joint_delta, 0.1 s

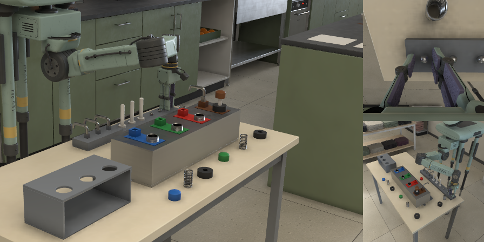R joints -4 104 -91 117 -78 83 120, 421 388 40, 0 0 -100, 0 -100 0, 32. Torso joints 597. Base. Camera 1713 -1509 753, -51 80 -32, 83 56 5

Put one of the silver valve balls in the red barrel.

R500500500501499499501500 B500500500
